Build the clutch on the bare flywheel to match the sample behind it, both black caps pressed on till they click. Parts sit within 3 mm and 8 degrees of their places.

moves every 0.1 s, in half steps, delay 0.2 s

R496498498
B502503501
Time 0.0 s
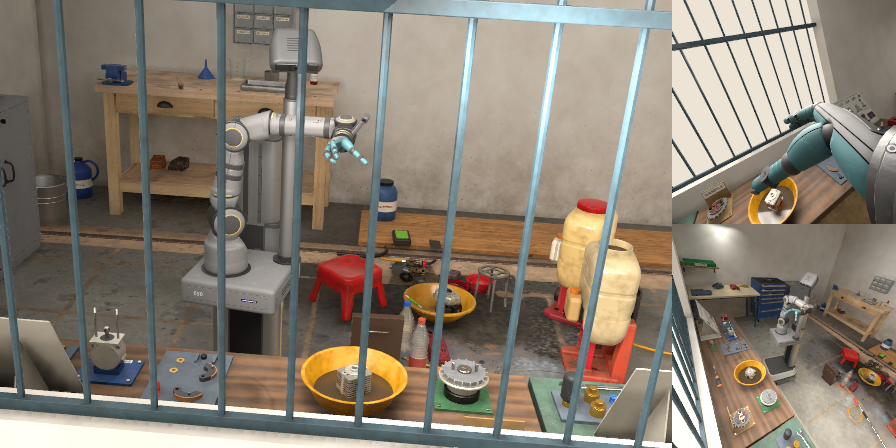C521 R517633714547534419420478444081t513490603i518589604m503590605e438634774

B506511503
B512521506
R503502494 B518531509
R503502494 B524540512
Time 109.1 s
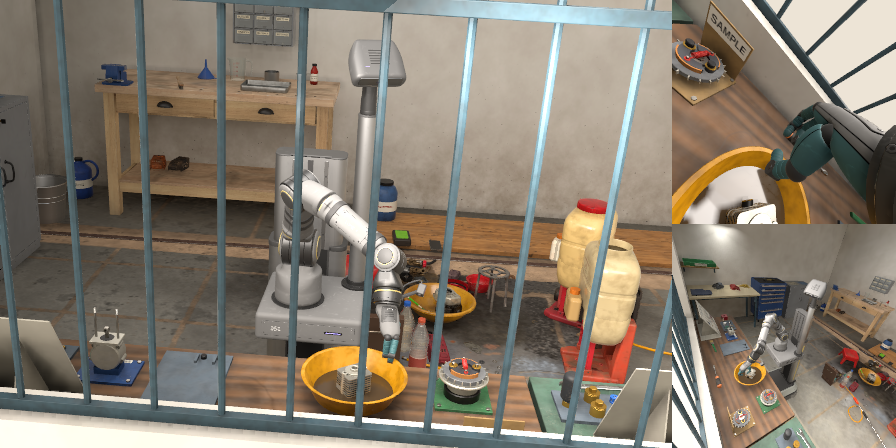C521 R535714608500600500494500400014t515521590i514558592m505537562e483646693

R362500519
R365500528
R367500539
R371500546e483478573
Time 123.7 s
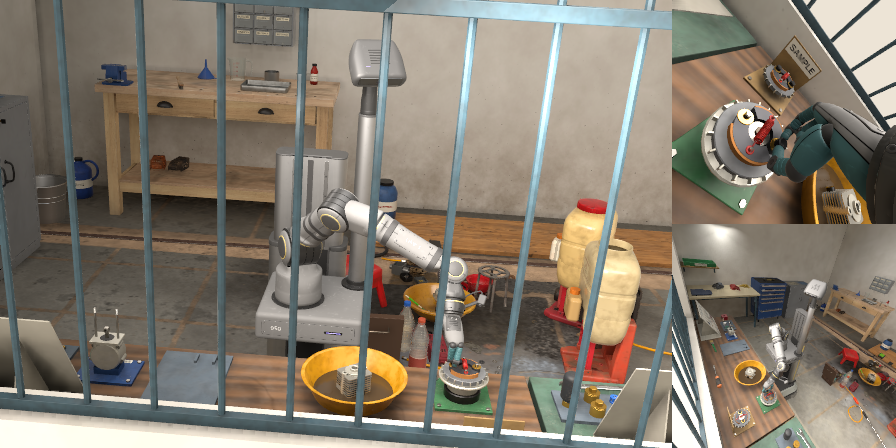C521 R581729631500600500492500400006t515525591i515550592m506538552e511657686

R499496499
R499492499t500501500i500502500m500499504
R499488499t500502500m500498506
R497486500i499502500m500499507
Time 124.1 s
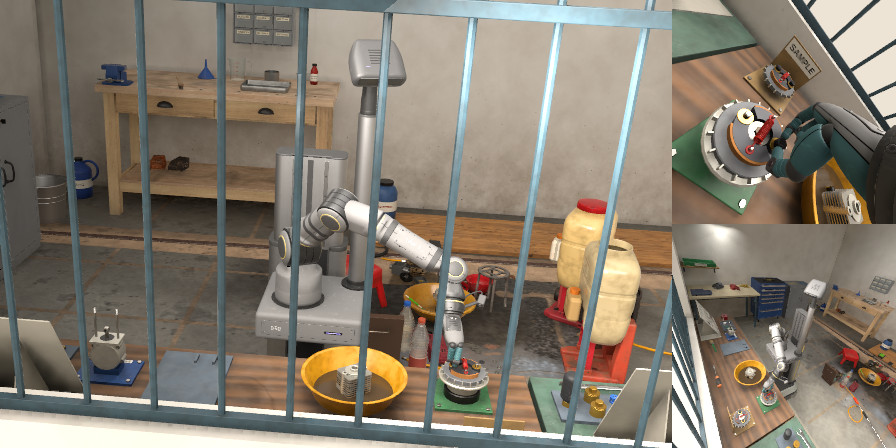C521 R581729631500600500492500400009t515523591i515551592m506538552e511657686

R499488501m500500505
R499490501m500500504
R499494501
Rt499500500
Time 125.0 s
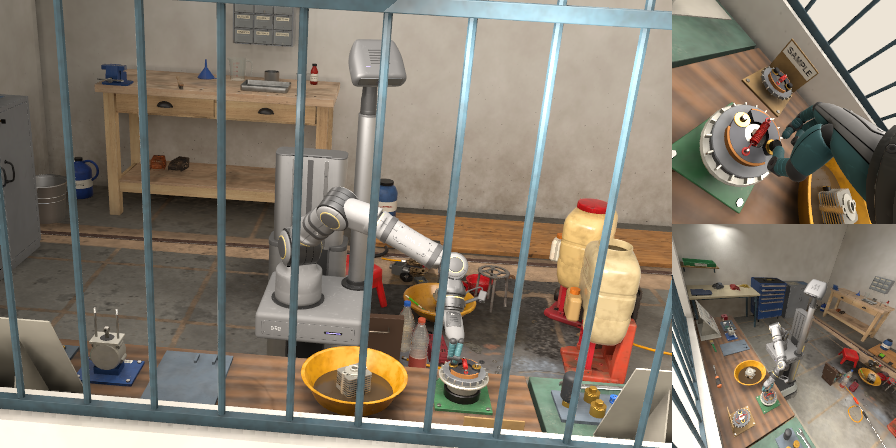C521 R581727632500600500492500400007t514525591i515554592m506536562e511656687

Rt500502500i501494500
Rt500502500i501494499
Rt500503500
R497502500t500504500
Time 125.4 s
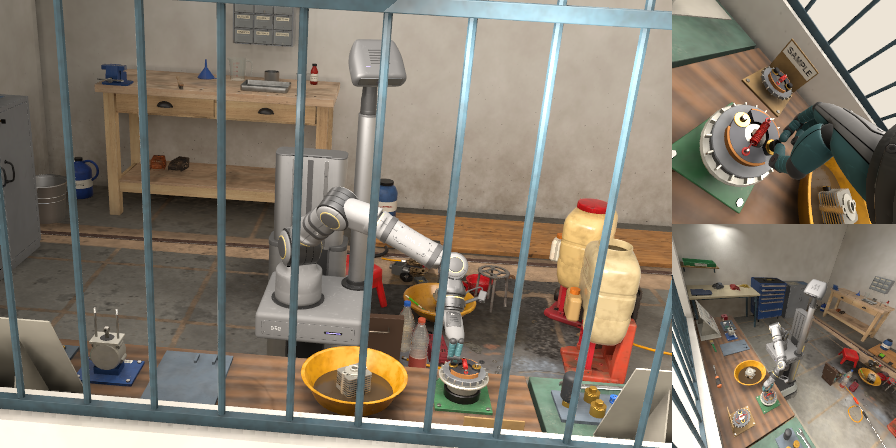C521 R581727632500600500492500400000t515530591i516544592m506536562e511656687

R497506500t500504500
R497510500t500504500
R497510500t500500499
R497512500t500502498i500497498
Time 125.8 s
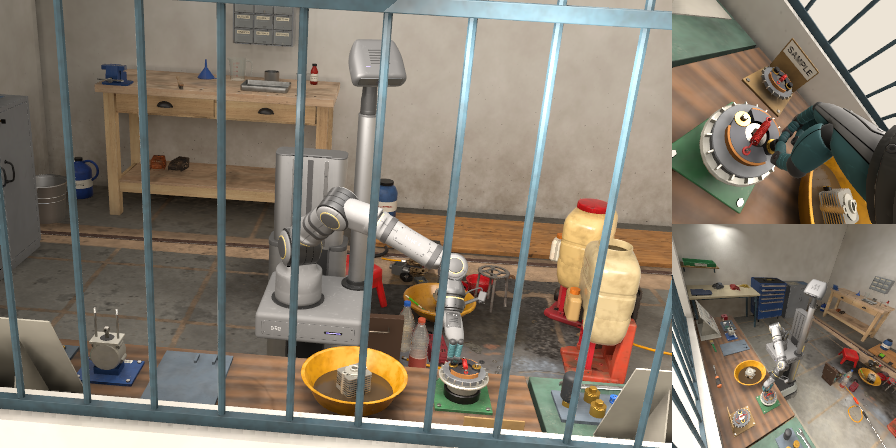C521 R581727632500600500492500400000t515533591i516543592m506536562e511656687

R499514499t501504497i501495497m500500498
Rt501506497i501494497m500500497
R497512500i501495498
R497512500m500500497
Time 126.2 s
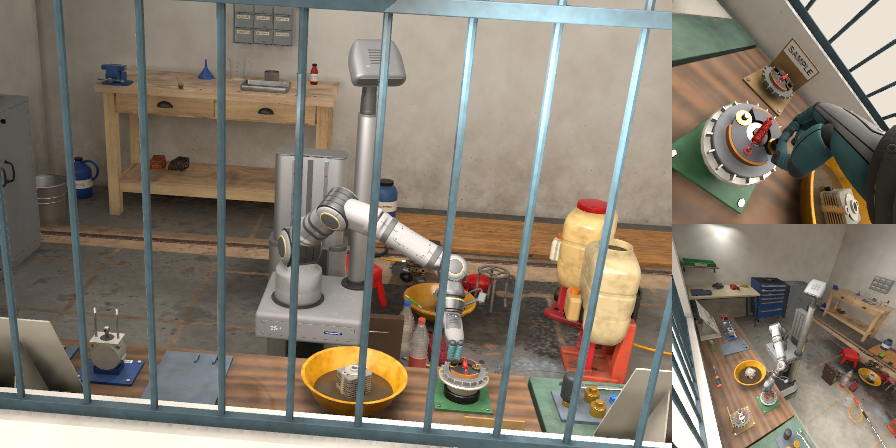C521 R581728632500600500492500400000t515533589i517542590m506536560e511657686

R499514499
Rt501505499m500500497
R499516499i498497499
Rm500500497
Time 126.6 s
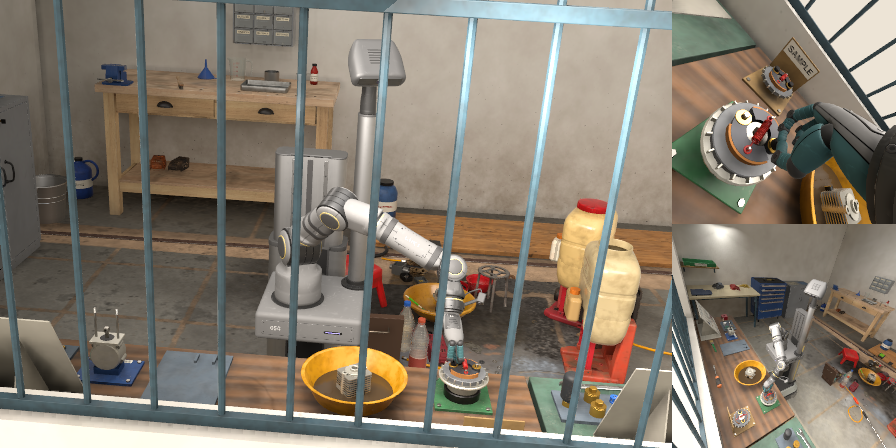C521 R581728632500600499492499400000t515533589i519540589m506536557e511657686

hold
hold
R494504500t502505499m500501499
R494494500t502501500i500501500m500500501
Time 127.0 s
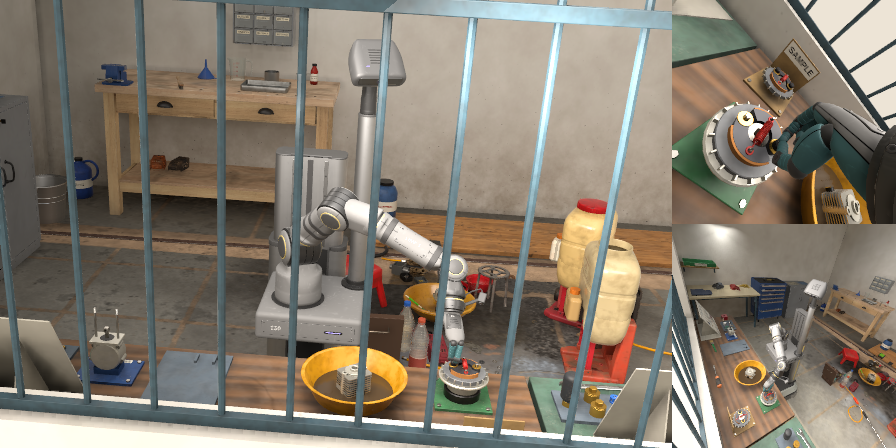C521 R581728632501600499492499400000t513533589i516541590m506536554e511657686

R494484500t501494502i499510501m500500502
R494472497t500488501i498515501m500500505
R490456495i498513501m500500505
R479444489m500500505
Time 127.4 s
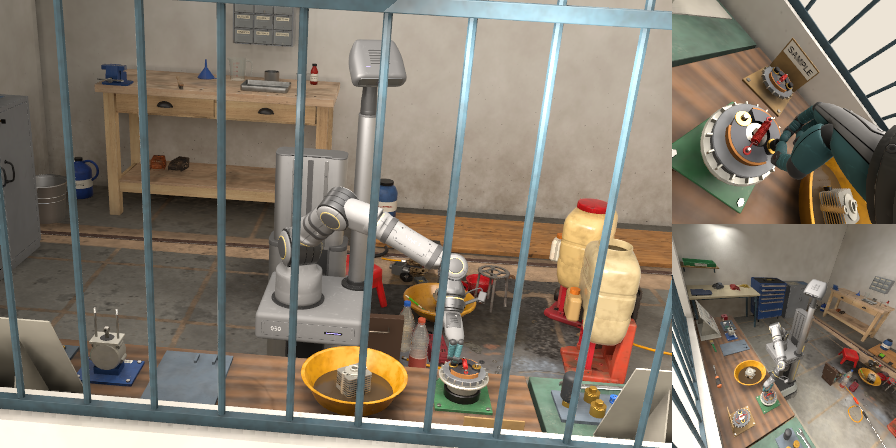C521 R581726632500600500492500400002t514528590i515550591m506536556e511656687

R453438476m499500504
R424442462
R398460455
R384478455500498500500e429466520
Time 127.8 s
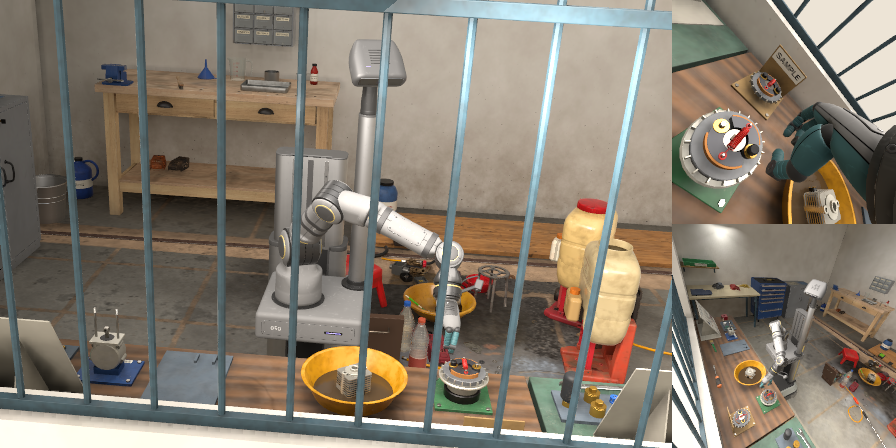C521 R576717629500600500492500400013t514522590i514557591m505536562e508653689

R374492461
R371496470
R368498478
R367500487
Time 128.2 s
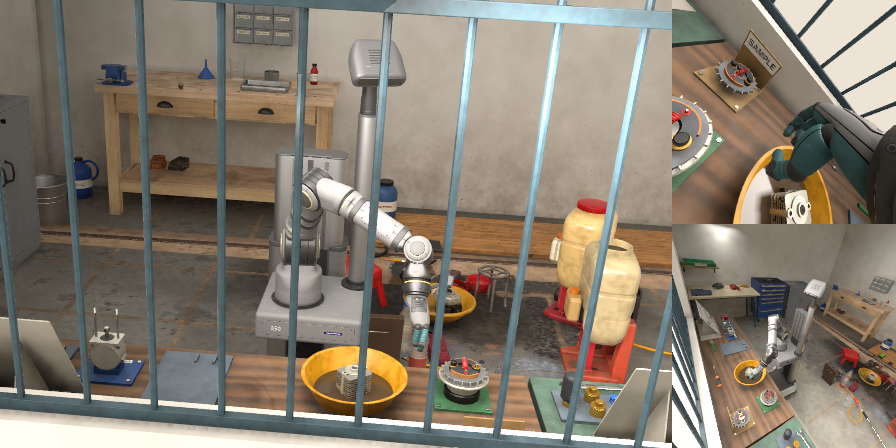C521 R553714621500600500493500400013t514521590i514557591m505536562e493645694

R366500497
R365500505
R368498514
R371500519501498501500
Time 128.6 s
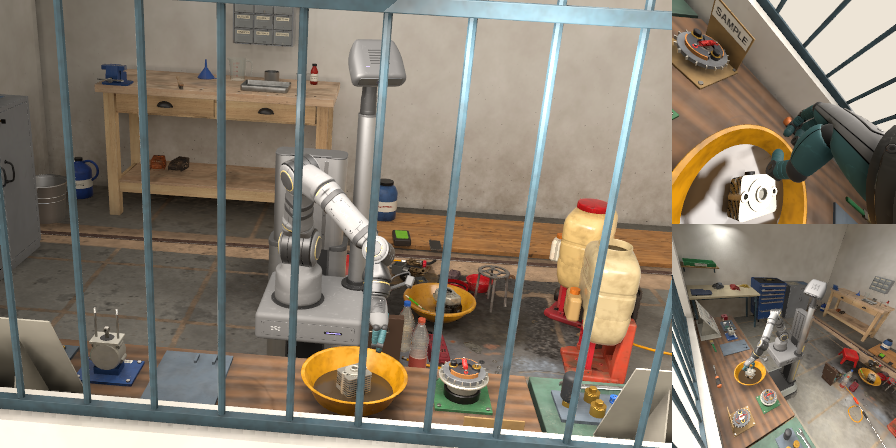C521 R533714619500600500493500400013t514521590i514557591m505536562e487640702

R377500524
R386500527
R398500529
R408500531
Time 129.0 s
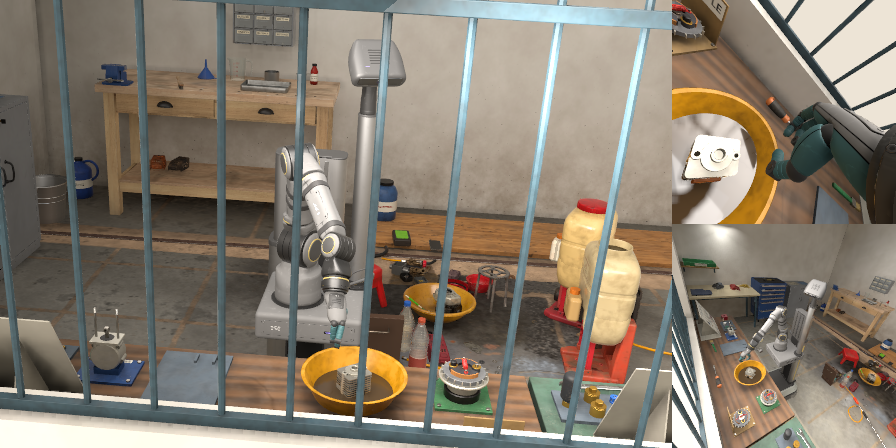C521 R508714623500600500494500400013t514521590i514557591m505536562e486635718

R414500531
R414498534
R408498539
R402498545500498500500
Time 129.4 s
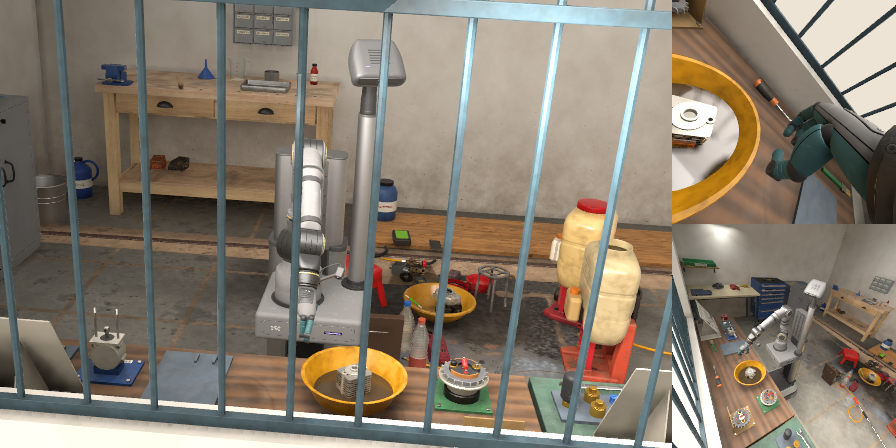C521 R494714628500600500494500400013t514521590i514557591m505536562e491634725

R395502551
R390508558
R389520562
R390530564
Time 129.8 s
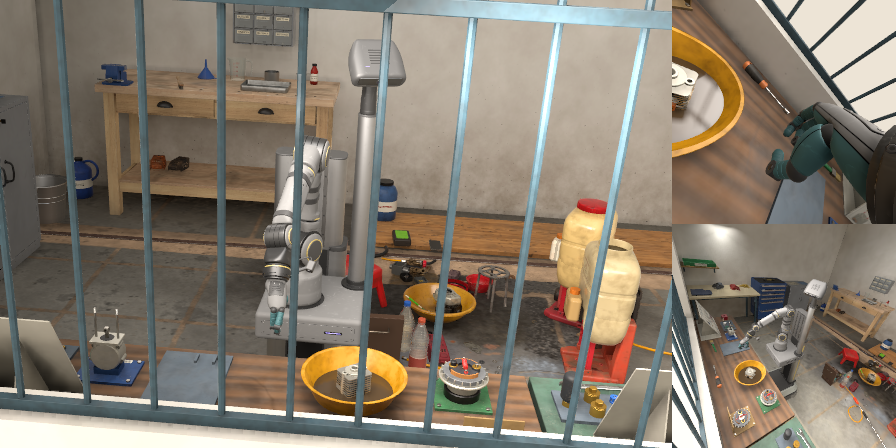C521 R474714637500600500494500400013t514521590i514557591m505536562e492634732

R393542564
R399554564
R409568560
R422578554501498501500
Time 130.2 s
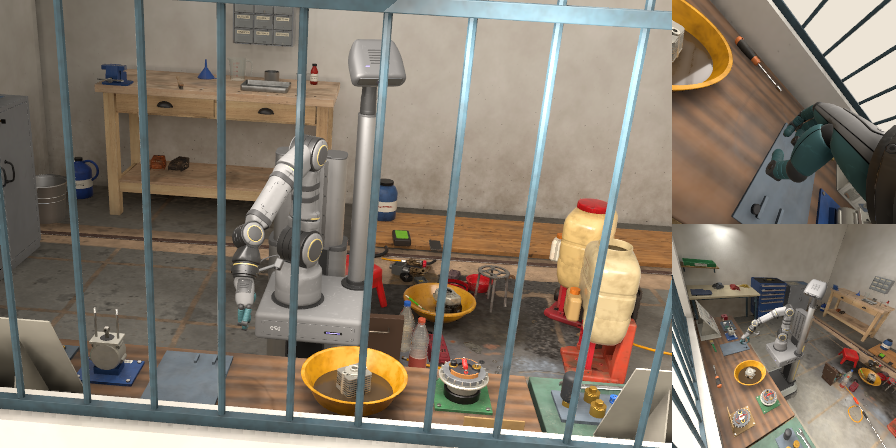C521 R455721649501600499495500400013t514521590i514557591m505536562e489634732

R439586543
R455586531
R474576519
R487560509
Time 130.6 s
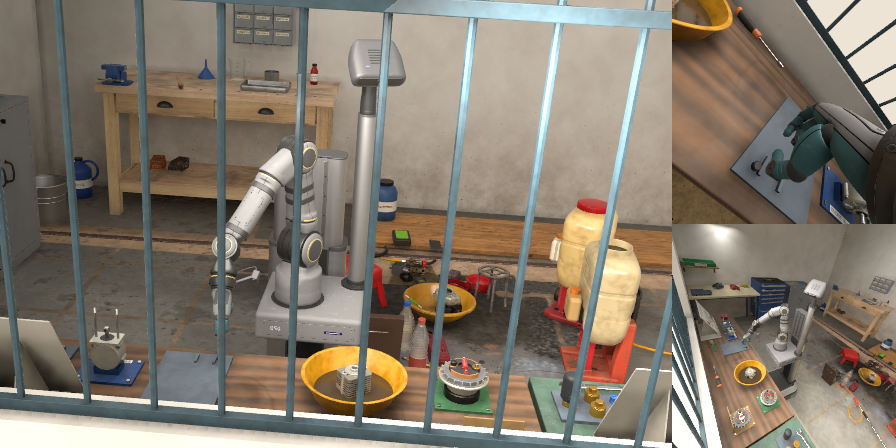C521 R444733656501600500495500400013t514521590i514557591m505536562e483634726

R494540503
R499522499
hold
hold
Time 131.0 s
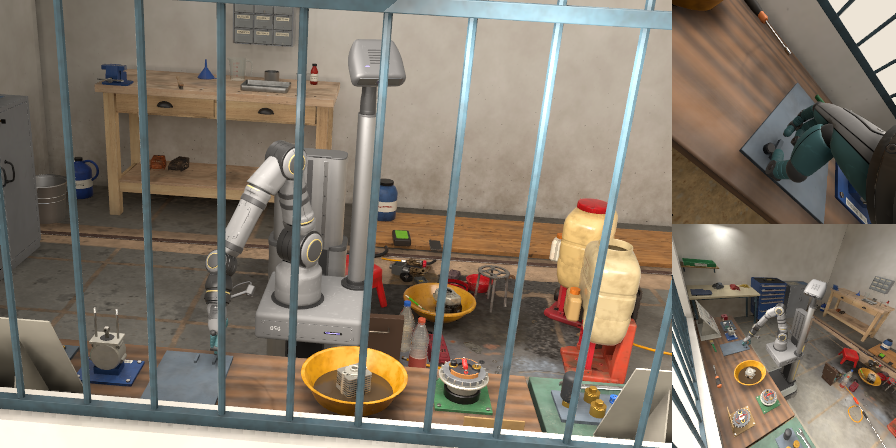C521 R442744658500600500495500400013t514521590i514557591m505536562e476636718

R500500500
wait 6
R500500497
hold
hold
hold
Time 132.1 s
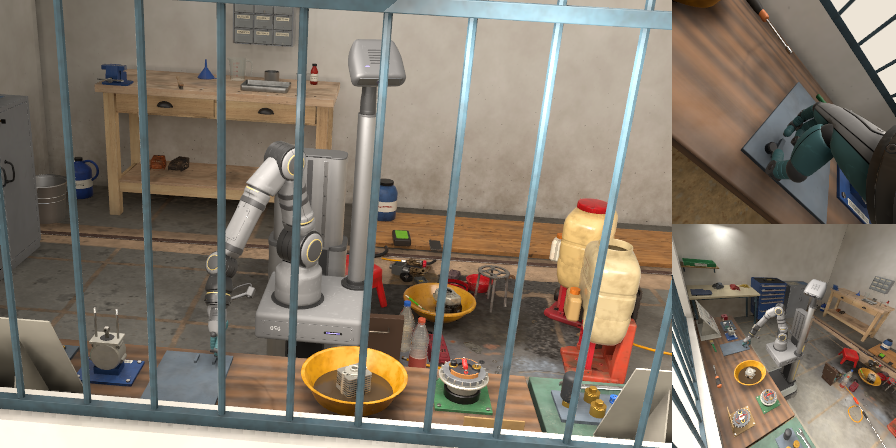C521 R442744658500600500496500400013t514521590i514557591m505536562e476636717

R500512500
R500522500e482506492
R500530500
R499528499
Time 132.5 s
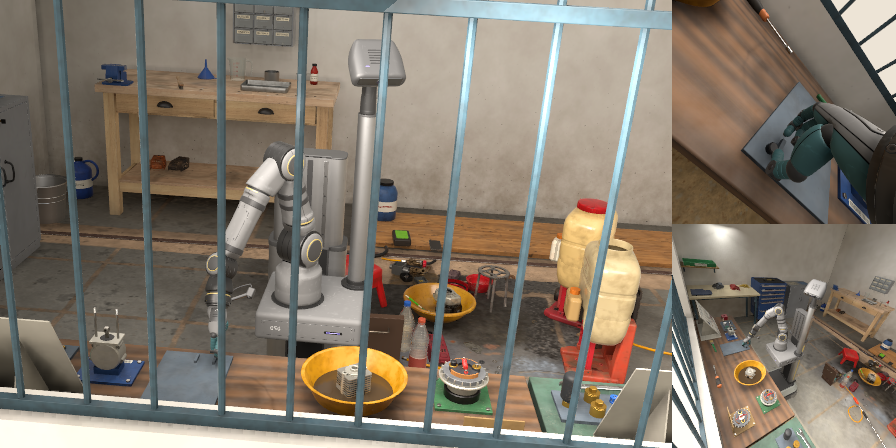C521 R442746658500600500496500400013t514521590i514557591m505536562e475637716

R500518500
hold
R500502500
hold
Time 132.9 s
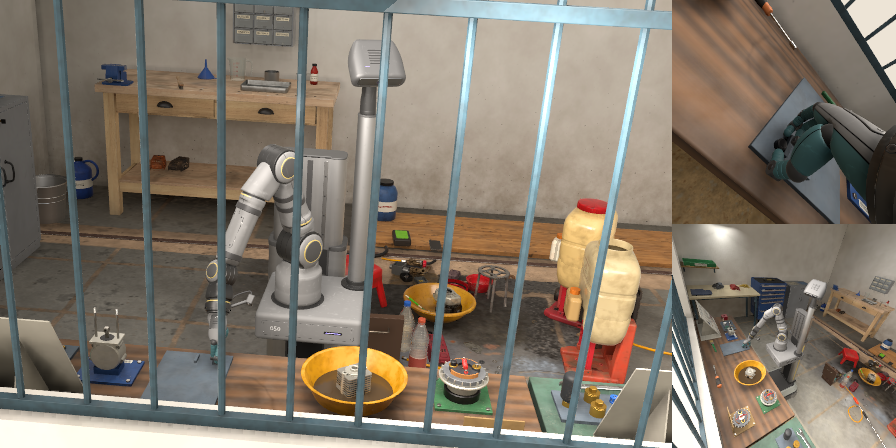C521 R442749658500600500496500400013t514521590i514557591m505536562e472638715

hold
Rt500502500i500498500
Rt501505500i501495500
hold
Ri501495500
Ri500495500
